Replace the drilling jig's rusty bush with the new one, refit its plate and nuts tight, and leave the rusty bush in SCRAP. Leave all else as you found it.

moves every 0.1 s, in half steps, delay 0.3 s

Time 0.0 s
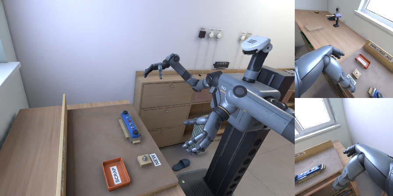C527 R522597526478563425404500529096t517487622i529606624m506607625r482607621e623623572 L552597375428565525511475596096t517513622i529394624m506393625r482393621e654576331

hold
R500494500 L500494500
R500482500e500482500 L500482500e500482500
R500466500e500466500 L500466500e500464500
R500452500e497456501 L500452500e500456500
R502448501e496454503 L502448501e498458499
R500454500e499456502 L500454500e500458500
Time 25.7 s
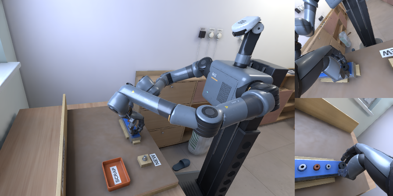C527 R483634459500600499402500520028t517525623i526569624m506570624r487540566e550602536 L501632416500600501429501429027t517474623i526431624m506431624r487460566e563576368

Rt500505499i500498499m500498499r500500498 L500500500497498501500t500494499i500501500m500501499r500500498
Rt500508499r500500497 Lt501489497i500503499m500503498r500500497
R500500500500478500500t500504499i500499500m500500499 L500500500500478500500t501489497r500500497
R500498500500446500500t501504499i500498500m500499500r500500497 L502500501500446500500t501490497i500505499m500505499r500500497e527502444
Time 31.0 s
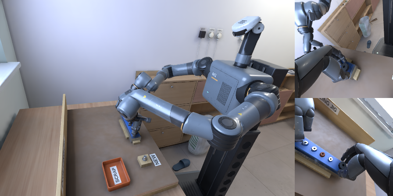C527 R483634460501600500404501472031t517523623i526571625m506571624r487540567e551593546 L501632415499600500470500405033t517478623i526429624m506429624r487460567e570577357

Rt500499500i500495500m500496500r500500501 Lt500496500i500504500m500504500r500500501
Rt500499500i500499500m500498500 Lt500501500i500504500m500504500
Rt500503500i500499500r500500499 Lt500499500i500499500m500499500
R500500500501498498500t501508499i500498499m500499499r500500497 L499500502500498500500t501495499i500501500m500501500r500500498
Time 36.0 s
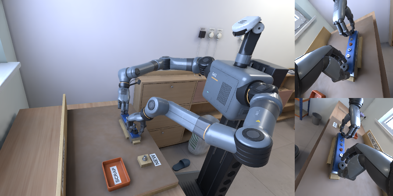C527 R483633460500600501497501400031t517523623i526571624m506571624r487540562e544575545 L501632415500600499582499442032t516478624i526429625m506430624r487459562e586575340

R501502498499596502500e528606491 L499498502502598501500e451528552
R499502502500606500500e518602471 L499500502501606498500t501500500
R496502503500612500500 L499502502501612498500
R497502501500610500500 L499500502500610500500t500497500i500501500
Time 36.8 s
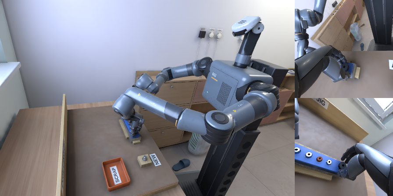C527 R483634459501600499400500492032t517523623i526571624m506571624r487540566e551597542 L501632416499600501451501413032t517478624i526429625m506429624r487460567e566576362

Rt500498500i500496500m500496500 Lt500500499i500502500m500502500
Rt500502500i500501500m500501500 Lt500496499r500500499
Rt501507499i500499500m500499500r500500498 Lt501492498i500501499m500500499r500500497
R502500501502486501500t501512498i500497499m500497499r500500497 L500500500500486500500t501494499
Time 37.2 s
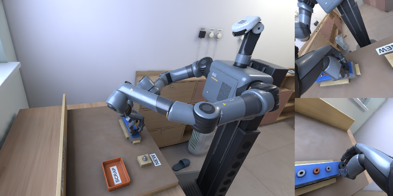C527 R483634459500600499403500526026t517525624i525567624m506567624r487540567e548600534 L501632416500600501425501434024t517473624i525433625m506433624r487459567e561575372

R500500500502456501500t501512498i500495499r500500497e510480540 L500500500500456500500i500502499r500500497e521500457
R499498502500426500500m500496499r500500497 L502500501500426500500t501495499m500501500r500500497
R499498502500402500500t501511497r500500497 L502500501498402499500t501494499i500503499m500502500r500500497
R499498502500392500500i500496499r500500497 L500498500500392500500t501493499i500504500r500500497e567498406
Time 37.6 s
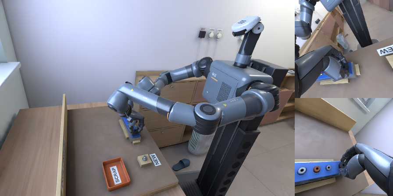C527 R483634459500600500401500517021t517527623i525566624m506565624r487540565e548600535 L501632416500600500431500427022t517472623i525434624m506434624r487460564e562575370

R499498502499394502500t500510497r500500497e506442547 L500498500502394501500t501492499m500502500r500500497
R497498501497400501500r500500497 L502498501502402501500t501491498i500505499m500503499
R497496501497408501500 L500500500500408500500t501491498r500499498
R497496501497414501500r500501498 L499500502500414500500t502491498m500504499r500499498
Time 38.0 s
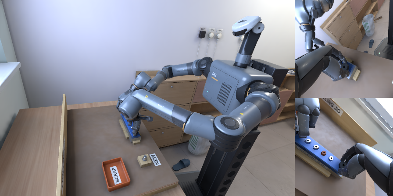C527 R483634459501600501415501447020t517528623i525565624m506565624r487540561e552592548 L501632415500600499498499400022t517472623i525433625m506434624r487460561e573576353

R497496501500414500500 L499498502500416500500i500505499e532500475
R498496499500414500500 L501498503502416501500m500503499r500499498
R498494499498414499500t500509498m500496498r500501498 L499498502501414503500
R498494499498408499500 L499498502500408500500
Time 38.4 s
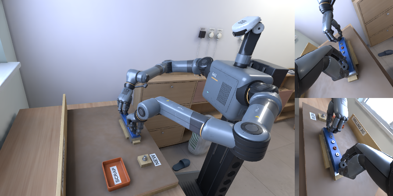C527 R483634460500600501468501405020t517529623i525566624m506565624r487541559e550583550 L501632415501600499562499421021t516471623i525434625m506435624r487459558e583572341

R498494499499396502500 L499498502498396499500
R499494497499386502500e448474391 L498498499498388499500
R499496497500382500500 L498496499497382501500
R501496498500390500500 L498496499497390501500
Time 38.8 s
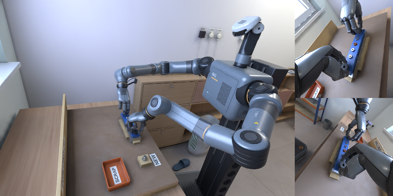C527 R483634460500600501526500403020t517528623i525566624m506565624r487542557e542583538 L501632415501600500595500468021t516471623i525434625m506434624r486458556e586578341

R502496496500404500500e481472400 L499496497498404499500e451528574
R502494496500428500500 L501496498498428499500
R503494499502464501500 L501496498496464498500
hold
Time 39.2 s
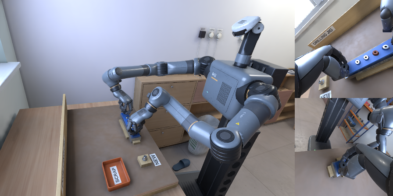C527 R483634460500600499593500463021t517528623i525566624m506565624r487542556e533578514 L501632416500600501582499557021t517472624i525434625m506435624r486458556e577588353

hold
R503498499t500507498i500497499r500501500 Lt501492498i500504499
Rt500503500i500499500m500499500 L501498498t500497500i500502500m500501500
Rt500499500i500501500m500501500r500499500 Lt500501500i500499500m500499500
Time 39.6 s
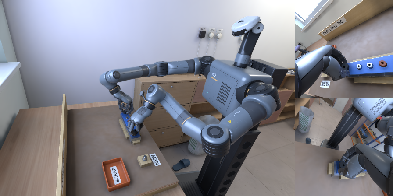C527 R483633460500600500599500486021t517528623i525566624m506565624r487542556e532575505 L501632416500600500567500575021t517472624i525434625m506435624r486458556e572590361

R501500498500506500500t500499500r500499500 L501498498500506500500t500501500
R501500498500534500500t500499500i500502500m500502500e501500531 L501500498500534500500t500501500i500498500m500498500
R501500498500566500500t500498500i500503500m500503500 L500500500500566500500t500502500i500497500m500497500
R502498501498592499500t500497500i500504500m500504500 L502500501502592501500t500504500i500495500m500496500e545466429
R501498503498610499500i500503500 L503502499502610501500t500503499
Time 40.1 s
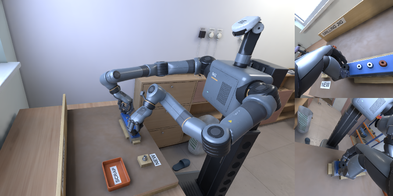C527 R483634460500600500598500481024t517526624i525567624m506566624r487541556e532576505 L501631416500600500570500571024t517474624i525433625m506434624r486458556e573590360

R501498503498616499500t500498500i500501500r500500501 L504500500502618501500t500503499i500498500r500500501
R502498501498614499500m500501500r500499505e544502612 L504500502502616501500t500501500r500501505
R500498500498602499500t500499500r500498506 L502500501502602501500r500502506e519444469
R500500500498590499500i500501500r500498506 L499500497502590501500m500499501r500502507
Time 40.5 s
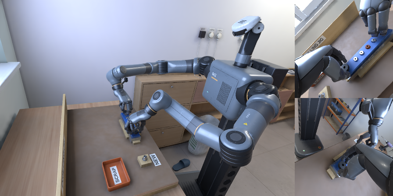C527 R483634460499600501560501420030t517524624i526571624m506570624r487541556e535578524 L501632415501600499600499507032t517477624i526428625m506430624r486458556e581584347

R500502500498584499500r500500505 L499500497503584499500r500501505
R500502500498582499500r500501504 L498500499503582499500r500500504
R503502499499580502500e531522533 L498498499502580501500
R504502497499582502500e532570513 L499498502500582500500e467522533
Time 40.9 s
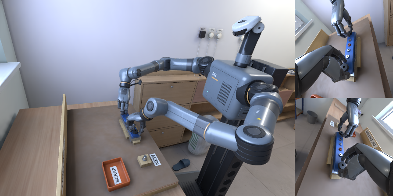C527 R483633460500600501490501400032t517523624i526571624m506571624r487539563e544577544 L501632415500600499578499437033t517478624i526428625m506429624r487460563e586573340

R501502498500592500500r500500501e532604489 L499500502501592498500r500500501e456550550
R497500501500604500500e521596470 L500502500501604498500
R496502503500612500500 L500502500501610498500
R497502501500612500500t500502500i500498500m500499500 L500500500500612500500t500498500i500501500m500501500
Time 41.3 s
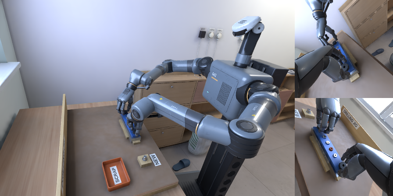C527 R483634459501600501433501425032t517523624i526572624m506571624r487541566e551582551 L501632415500600499525499403033t517478624i526428625m506429625r487460566e580572344

R497500501502600501500t500504499i500499500 L500500500500600500500t500494499i500503499m500503499r500500499
R500500500502580501500t500503500i500498500m500498500 L500500500498580499500t500496500i500504500m500503500r500500501
R503500499502546501500t501500500i500496500m500496500 L500500500498546499500t500495500i500505500m500505500r500500501
Rt500499500 Lt500501500m500505500r500500501
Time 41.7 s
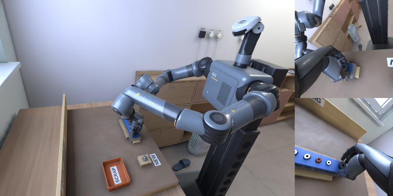C527 R483634459501600499400501497031t517523624i526571624m506570624r487540567e552599542 L501632416499600501447500415032t517477624i526429625m506429625r487460567e567577361

Ri500496500m500496500 Lt500499500i500500499m500501500
Rt500502500i500501500m500501500 Lt500495499i500501499m500500499r500500498
Rt501506499i500499500m500499500r500500499 L500500500498498499500t501492498i500502499m500501499r500500497
R499502502501492498500t500502500i500498500m500498500r500499500 L500500500498490499500
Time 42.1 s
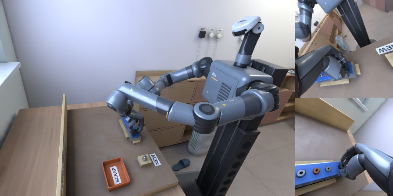C527 R483633459500600499403500526027t517524624i525567624m506567624r487540567e549603533 L501632416500600501425501434024t517475624i525433625m506434625r487460567e561576372

R500500500500462500500i500499500m500500501r500499500 L502500501500462500500t501494499r500500497
R500498500500432500500t500504500i500499500m500499500r500500499e514472558 L502500501500432500500i500503500r500500497e536506429
R501498503500406500500t501509498i500498499m500498499r500500497 L503498499500406500500t501494499m500502500r500500497
R501498503499390502500t501511498i500496499m500496498 L502498501500392500500t501493498i500504499m500502499r500500497
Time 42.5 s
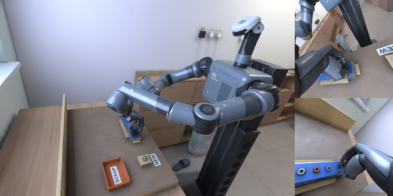C527 R483634459500600500402500519024t517525623i525566625m506565624r487540566e549603533 L501632416500600500430500429022t517472623i525434624m506434624r487460565e562576371

R501496503499390502500i500497499r500500497 L502498501500392500500t501492498m500503499r500500497e571494412
R499496502499396502500t500510498i500495499m500495499r500500497 L502498501500396500500t501491498i500504499
R497496501497404501500r500500497 L502498501499404502500m500503499r500499497
R497494501497410501500r500500497 L502498501499410502500t502490498i500505499m500504499
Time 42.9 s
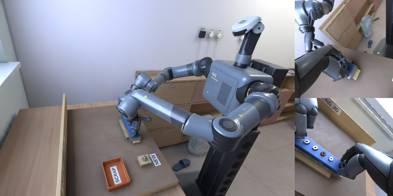C527 R483634459501600501414501449021t518527623i525565624m506565624r487540564e553596546 L501632415500600499495499400021t516472623i525434624m506435624r487460561e572577354

R497494501499412502500m500495498r500500497 L501498503502414501500e534508476
R497494501500412500500 L501498503502414501500r500499499
R497494501498410499500 L501496503499412502500
R498492499497404501500t499510498r500501498 L499496502497406501500
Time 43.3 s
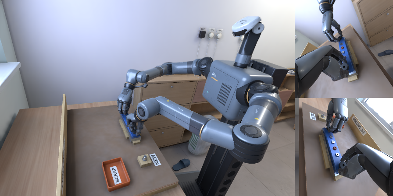C527 R483634460500600501468501405021t518527623i525565624m506565625r487540560e550587549 L501632415501600499562499421021t516471623i525434624m506435624r487459558e584574342

R498492499499392502500 L499496502497392501500
R498494499500386500500 L498496499499386502500
R499494497500384500500r500502499 L498496499499384502500
R502494496500390500500 L498496499497390501500e444534575
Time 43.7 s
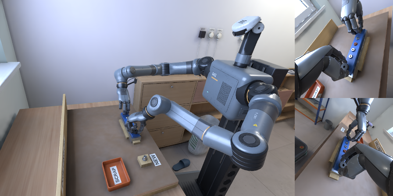C527 R483634460500600500537500407021t518528624i525565624m506565625r487540558e542585537 L501632416502600500598498479021t516471623i525434624m506435624r487458557e586581341

R502494496500404500500e476456402 L498496499496404500500
R502494496500432500500e486456436 L499496497496432500500
R502494496502468501500 L499494497496468500500
hold
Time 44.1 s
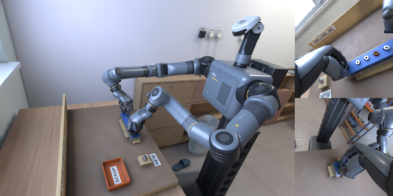C527 R483634460500600500593500464021t517528624i525565624m506565625r486542556e533580513 L501632416500600502581499558021t516472624i525434624m506435624r487458557e578590354

R501494498500498500500
R501494498
hold
R503496499t500505499i500498500m500497499 Lt501495499i500503499m500502499
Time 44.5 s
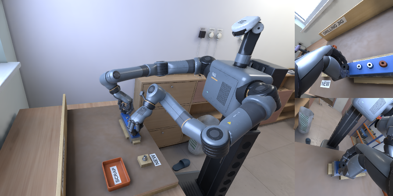C527 R483633460500600500599500486021t517528624i525565624m506565625r486543556e531575505 L501632416500600500566500575021t516472624i525434624m506435624r487458557e573593361

R503498499t500501500i500500501m500499500 L503498499t500501500i500501500m500501500
Rt500499500i500501500m500501500e499490502 Li500499500m500499500
R501500498t500498500i500501500m500502500 L500498500t500501500i500498500m500498500
R501500498500520500500t500498499i500502499m500502499e499492517 L500500500500520500500t500502500i500497500m500497500
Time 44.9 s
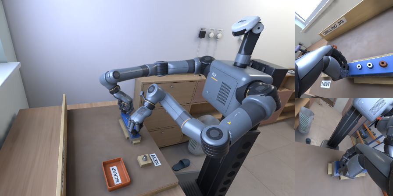C527 R483633460500600500599500486022t517527624i525565625m506566625r486543556e531575505 L501632415500600500567500575021t516472624i525434624m506435624r487458557e573593362

R501500498500552500500t500497500i500503500m500503500 L500500500500552500500t500503500i500497500m500497500
R499500502500580500500t500496500i500505500m500504500r500499504 L501500498502580501500t500504500m500496500
R501500503500602500500r500499505 L503500499503602499500e551466425
R501498503498614499500t500499500i500502500r500499505 L504500502500614500500r500500501
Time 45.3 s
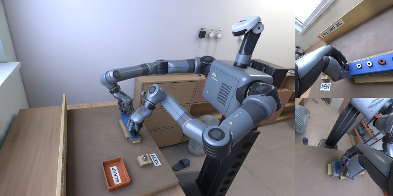C527 R483633459500600500597500475026t517525624i525567625m506568624r486543556e531573506 L501631415500600500575500567026t516475624i525432624m506433624r487458557e574592360

R502496501498616499500r500499505 L504500502502616501500i500499500r500501505
R502498501498610499500r500499505 L503502499502610501500r500502506e532450456
R502500501498598499500r500499504 L501500498502598501500t501500500r500502506e511438472
R500502500498590499500 L499500497503590499500r500501505
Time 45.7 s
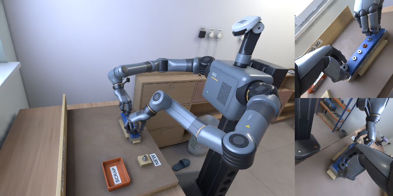C527 R483633460500600501552501414033t517522624i526571625m506571625r487541561e535575528 L501632415501600499600499496032t516478624i526430624m506429624r487458557e583586346

R500502500497584501500r500500501 L497500496503584499500
R502502501499584502500r500500501e528498538 L498500499503584499500
R503500499500582500500e528540525 L499498502502584501500r500500501
R502502496498588499500e529588505 L499498502502590501500e458526542
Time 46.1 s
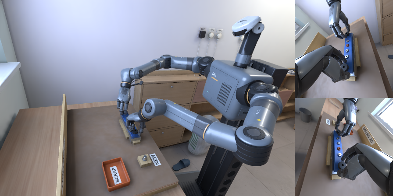C527 R483633460501600501481501402033t517522624i526571625m506571625r487540566e544573546 L501632415500600499571499430032t517478624i526429624m506429624r487460565e586574340

R498502499499598502500e522596486 L500500500501598498500
R496500503499608502500 L500502500501606498500
R499500502500614500500t499502500i500498500m500498500 L498500499500612500500t500498500m500501500
R500502500502606501500t500504499m500498499 L500500500500606500500t500497500
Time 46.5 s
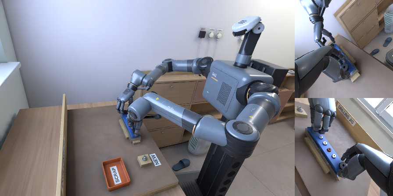C527 R483634459501600500425501434033t517522624i526571625m506571625r487540567e550581551 L501632415500600500513500401032t517478624i526429624m506429624r487460566e579574346

R500500500502590501500t500501500m500499500 L500500500498590499500t500499500
R500500500502558501500t500502500i499494500m500495500 L500500500498558499500t500495500i500504500m500505500
R501500498503524499500t500499500 L503500499498524499500t500495500
Rm500495500 Li500504500m500505500
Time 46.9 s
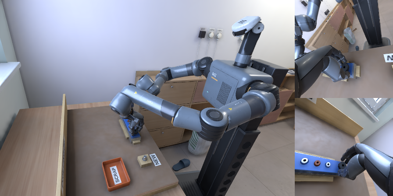C527 R483634459500600499400500508029t517524624i526570625m506570624r487540567e549595541 L501632416499600501438501421030t517476624i526429624m506430624r487460566e565576364

Rt500504499i500500499m500500499 Lt500501500i500504500
R502500501t501510499i500497499m500498499r500500498 Lt501496499i500501500
R501500503500498500500t501511498i500496499m500498499r500500497 L500500500498498499500t501492498i500501500m500502499r500499498
R499500502500474500500t500507499i500497500m500499500 L500500500498474499500t501487497i500502499m500504498r500500497
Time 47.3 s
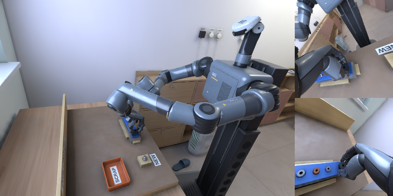C527 R483633459500600500403500526025t517523624i525565625m506565625r487540567e547598534 L501632415500600501425501434024t516474624i525433624m506435625r487460566e561575372

R499498502500442500500i500496499m500499499r500500497e513474551 L500500500500442500500t501489497i500503499e528502440
R500498500499414502500t500508498m500499499r500500497 L502500501499414502500t501489498i500504499m500505499r500500497
R500498500499396502500t501509498m500498499 L502498501497396501500r500500497
R501498503499390502500t501511498i500496499r500500497 L502498501500390500500e571498408
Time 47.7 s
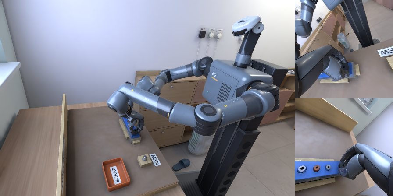C527 R483634459501600500401501512022t517526623i525564625m506564624r487540564e548597536 L501632415500600500435500424021t516472623i525434624m506435624r487460564e562576370

R500498500499390502500t501510498e496424536 L502500501502392501500r500500497
R501496498499396502500i499494498m500496499r500500497e477398516 L502498501502398501500
R499496502497408501500r500501497e475422497 L502498501502408501500
R496496503498418499500 L502498501502416501500t503489497m500505498r500499498e535504473
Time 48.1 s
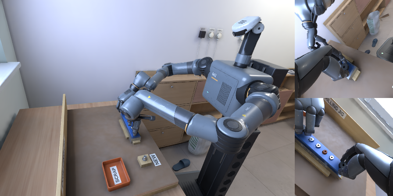C527 R483634459501600501421501439021t517528623i525565625m506565624r487540560e552588549 L501632415500600499507499400021t516472624i525434624m506436625r487460561e574576351

R497494501498416499500 L502498501499416502500
R498494499497414501500r500501499 L501498503499414502500
R500494500499412502500 L501496503499412502500t502491498i500505499r500499499
R500494500500400500500 L501496503499402502500
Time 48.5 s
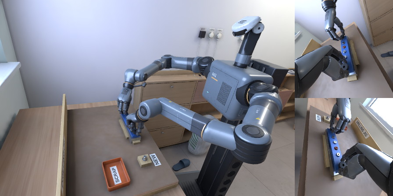C527 R483634460500600501469501405021t517528623i525565624m506564624r487541557e547574549 L501632415501600500563499422021t516472624i525434624m506435625r487460559e585573341

R498494499500388500500 L499496502499390502500
R501494498500384500500e455484381 L497496501499384502500
R501494498500386500500 L498496499497384501500
R501494498500398500500 L498496499497398501500e447528574
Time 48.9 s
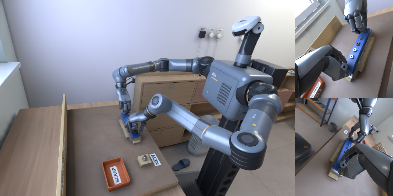C527 R483634460500600500547500412021t517528623i525565624m506565624r487542557e539577536 L501632415501600500599499490021t517472624i525434624m506435625r487458557e586581342

R501494498502416501500 L500494500497416501500
R503494499502450501500 L500494500497450501500
L500496500
hold
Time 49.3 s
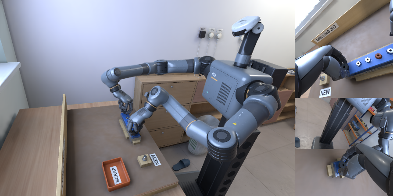C527 R483633460500600499596500472021t517528623i525565624m506565624r487542557e532574511 L501632415500600501577499564021t517473624i525435624m506436624r487458557e576590355

hold
R501498498t500505499i500497500m500498500 Lt501494498i500502499m500502499
Rt500501500i500501500m500499500 Lt500499500i500500501m500501500
R503498499t500499500m500501500 L501498498t500501500i500499500m500499500
